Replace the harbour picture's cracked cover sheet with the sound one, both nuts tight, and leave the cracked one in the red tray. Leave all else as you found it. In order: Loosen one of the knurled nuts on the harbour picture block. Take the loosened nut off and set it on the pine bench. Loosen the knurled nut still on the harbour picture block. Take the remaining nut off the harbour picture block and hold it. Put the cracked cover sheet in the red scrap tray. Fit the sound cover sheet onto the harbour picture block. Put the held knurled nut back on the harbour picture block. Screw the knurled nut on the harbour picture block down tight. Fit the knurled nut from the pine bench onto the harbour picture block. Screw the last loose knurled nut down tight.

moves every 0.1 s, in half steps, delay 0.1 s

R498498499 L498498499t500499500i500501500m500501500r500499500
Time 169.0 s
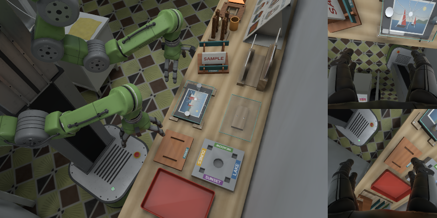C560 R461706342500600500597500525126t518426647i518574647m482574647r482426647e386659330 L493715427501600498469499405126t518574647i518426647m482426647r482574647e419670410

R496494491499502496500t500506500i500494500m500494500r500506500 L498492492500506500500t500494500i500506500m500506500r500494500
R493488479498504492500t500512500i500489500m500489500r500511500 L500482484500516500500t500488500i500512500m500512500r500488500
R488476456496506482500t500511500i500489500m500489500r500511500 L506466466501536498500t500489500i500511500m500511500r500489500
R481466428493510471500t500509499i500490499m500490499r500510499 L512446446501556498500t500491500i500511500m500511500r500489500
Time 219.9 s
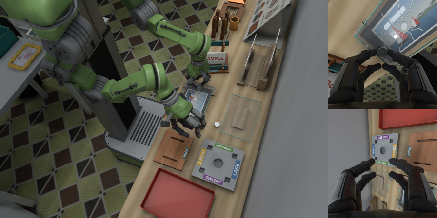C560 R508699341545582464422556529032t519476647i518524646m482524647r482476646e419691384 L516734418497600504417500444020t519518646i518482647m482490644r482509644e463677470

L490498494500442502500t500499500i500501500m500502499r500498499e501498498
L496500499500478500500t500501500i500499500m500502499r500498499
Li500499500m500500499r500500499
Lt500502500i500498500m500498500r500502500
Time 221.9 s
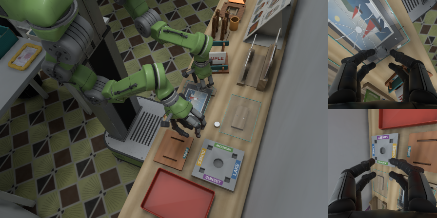C560 R508699341545582464422556529032t519476647i518524646m482524647r482476646e419691384 L522734416504600501477500597032t519524647i518476647m482476647r482524647e466687468

L498498482500622498500
L494498483500622500500
L491500486500624500500
L487500487500624500500
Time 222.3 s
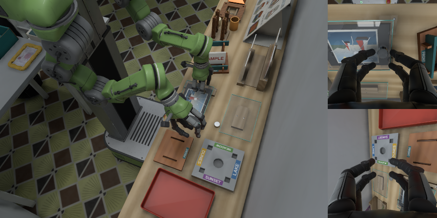C560 R508699341545582464422556529032t519476647i518524646m482524647r482476646e419691384 L521734412504600497561500579032t519524647i518476647m482476647r482524647e467691467

L483500490500622500500
L482498494500622500500
L481498498500622500500
L480498503500622500500
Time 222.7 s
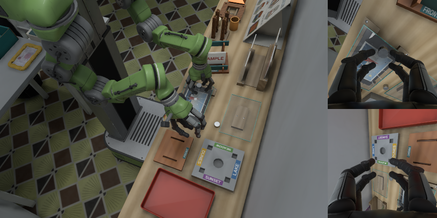C560 R508699341545582464422556529032t519476647i518524646m482524647r482476646e419691384 L518734410500600495600500502032t519524647i518476647m482476647r482524647e467693466

L481500506500622500500
L481500508500622500500t500498500i500503500m500502500r500498500
L486498511498622500500t500495500i500506500m500505500r500495500e497496505
Re496496501 L489498515500620500500m500505500r500495500e495486505
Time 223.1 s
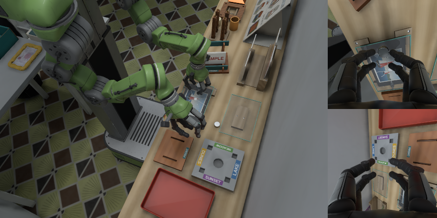C560 R508699341545582464422556529032t519476647i518524646m482524647r482476646e419691384 L514734412496600496564500423027t519521647i518478647m482478647r482522647e466694467

L493500512500582500500t500495500i500505500m500505500r500495500
L495500505500536500500t500496499i500507498m500506498r500494498
Lt500487494i500520491m500519492r500481492
Lt500478490i500531484m500529485r500471485
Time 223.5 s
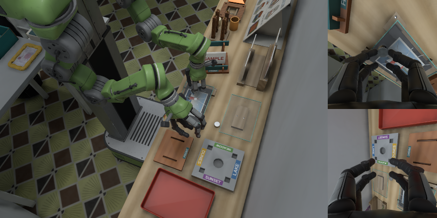C560 R508699341545582464422556529032t519476647i518524646m482524647r482476646e419691384 L514734413495600498531500405020t519518646i518483646m482488644r482512644e466693467

L498500500500496500500t500480491i500528486m500521489r500479489
L501498496500458500500t500480492i500528487m500515493r500486493
L504498491500412500500t500482492i500526488m500512494r500488494
L508498490500386500500t500483493i500524489m500511495r500489495
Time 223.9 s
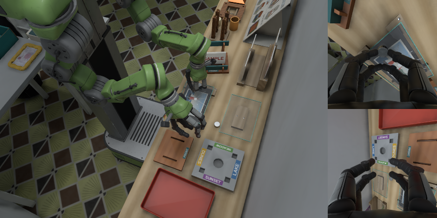C560 R508699341545582464422556529032t519476647i518524646m482524647r482476646e419691384 L514734412495600497559500419018t519518646i518484646m482495642r482505641e466692467

L512498491500378500500t500484494i500522491m500509496r500491496
L515498494500376500500i500521491
L516498498500376500500t500485494i500520492m500507497r500493497
L515498503500378500500t500486495i500518493m500506498r500494498
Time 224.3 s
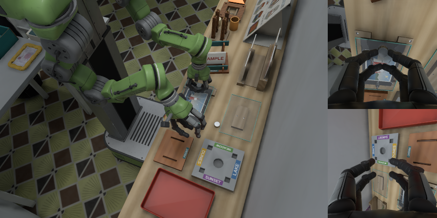C560 R508699341545582464422556529032t519476647i518524646m482524647r482476646e419691384 L518734410499600495600500494019t518518646i518484646m482494642r482506642e466689467

L516498507500378500500t500487495i500517493m500505498r500495498
L515500511502376500500t500488495i500516494m500504498r500496498
L511500514502376500500t500489496i500514495m500503499r500497499
L508498517500378500500m500502499r500498499e497492503
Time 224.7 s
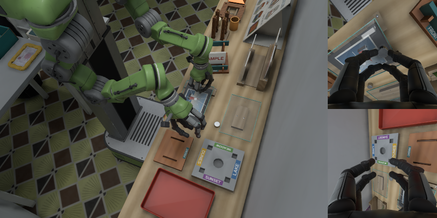C560 R508699341545582464422556529032t519476647i518524646m482524647r482476646e419691384 L521734411504600497568500574019t518518646i518483646m482494642r482506642e466685467

L505498519500378500500t501490496i500513495
L501500520500376500500t501490497m500501500r500499500
L497500521500376500500t501491497i500513496
L492500520500378500500m500501500r500499500
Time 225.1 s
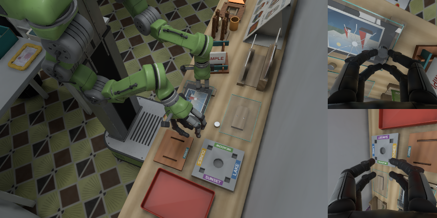C560 R508699341545582464422556529032t519476647i518524646m482524647r482476646e419691384 L523734415505600500485501599019t518518646i518482647m482493643r482507643e465682468

L490500519500378500500t500492497i500512496m500499500r500501500
L486500518500378502500t500494498i500511496m500498500
L483500514500376502500t500495499i500509497m500497501r500503501
L480500511502378500500i500510497r500502501e497490503
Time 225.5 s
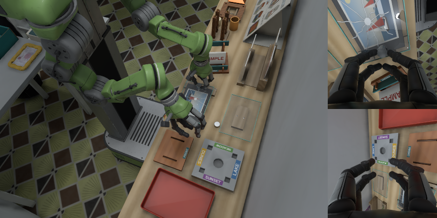C560 R508699341545582464422556529032t519476647i518524646m482524647r482476646e419691384 L520734418502600504414500551020t518517646i518481647m482491643r482508643e464677470

L479498507502378500500t500495498i500511496m500499500r500501500e497500503
L478500503500378500500i500510496r500501500e499502502
L479500499500378500500t500497499i500509497m500499501r500502501e498500500
L480500494500378500500t500495498i500511496m500500501r500500501e500500500
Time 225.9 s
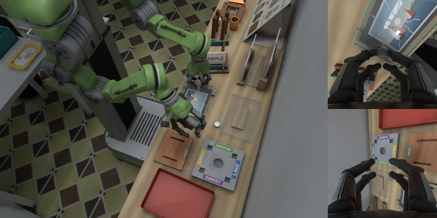C560 R508699341545582464422556529032t519476647i518524646m482524647r482476646e419691384 L516734419499600505406500465020t518517646i518481647m482490644r482510644e463677470

L484498491500380500500t500494498i500513496m500503499r500497499e500500500
L488500493500416500500t500497499i500505499m500502499r500498499
L493500497500460500500t500500499i500499500m500499499r500501499
Lt500501500i500498500m500497500r500503500
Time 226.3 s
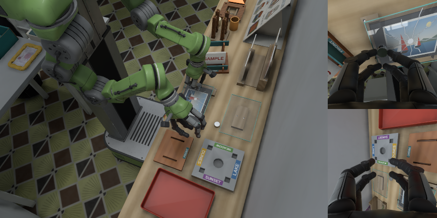C560 R508699341545582464422556529032t519476647i518524646m482524647r482476646e419691384 L514734417496600503443500418021t518518646i518481647m482491643r482509643e463677470

Lt500502500i500498500m500496501r500504501
L500498500498500500500t500502500i500497500m500496501r500504501
L500498500t500504500i500496500m500494501r500506501
L500498500500500500500t500504500m500491501r500509501
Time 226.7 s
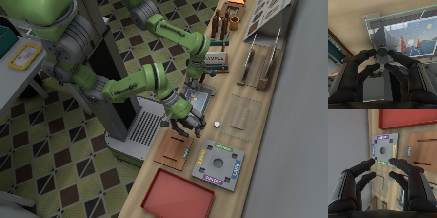C560 R508699341545582464422556529032t519476647i518524646m482524647r482476646e419691384 L514734417496600503444500417027t518521646i518478647m482486644r482514644e463677470

Lm500491502r500508502
L500498502500512500500m500493502r500507502
L504500507500554500500
L509500510500598500500
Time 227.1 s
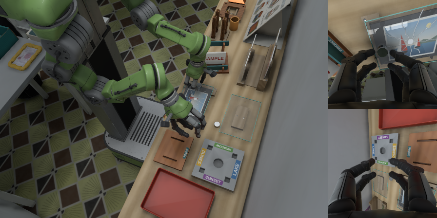C560 R508699341545582464422556529032t519476647i518524646m482524647r482476646e419691384 L515734418496600504431500427032t518524646i518476647m482478646r482522646e463677470

L512500509500618500500m500499500
L516498507500622500500m500499500r500501500
Re500498500 L517500504500622500500e505530497
L516500500500622500500
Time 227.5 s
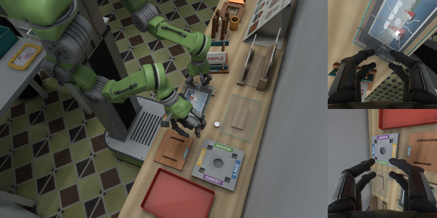C560 R508699341545582464422556529032t519476647i518524646m482524647r482476646e419691384 L518734419500600505400500506032t518524646i518476647m482476646r482524646e464682469

L515500494500624500500
L514498491500624500500
L512500489500622500500
L509498486500622500500
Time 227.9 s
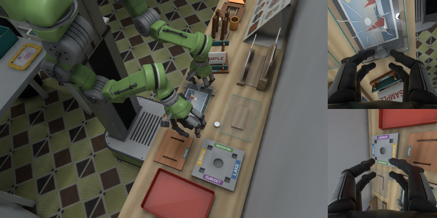C560 R508699341545582464422556529032t519476647i518524646m482524647r482476646e419691384 L522734417504600503442500582032t518524646i518476647m482476646r482524646e465687468

L505498485500622500500
L500498484498622500500
L496500482498622500500
L492500483500624498500
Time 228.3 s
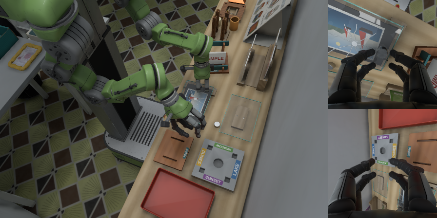C560 R508699341545582464422556529032t519476647i518524646m482524647r482476646e419691384 L522734413504600498527500596032t518524646i518476647m482476646r482524646e466690467

L489498486500624498500
L487498489500622500500
L484500491500622500500
L482500494500622500500
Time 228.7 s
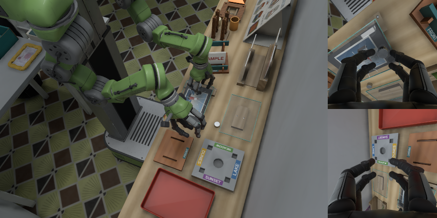C560 R508699341545582464422556529032t519476647i518524646m482524647r482476646e419691384 L520734410502600495592500539032t518524646i518476647m482476646r482524646e467693466

L481500498500622500500
L480500503500622500500
L481498506500622500500
L482500510500622500500t500497500i500504499m500503500r500497500e497496505
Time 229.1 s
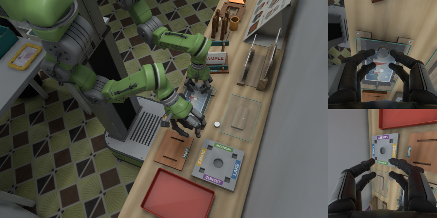C560 R508699341545582464422556529032t519476647i518524646m482524647r482476646e419691384 L516734411497600495588500452032t518524646i518476647m482476646r482524646e467695466

L485500514500622500500t500496500i500506499m500505500r500495500e494488508
Re496496501 L489500515500612500500t500496500e495488505
L494500510500568500500t500496500i500504500m500505500r500495500
L497498505500524500500t500497499i500503499m500504499r500496499
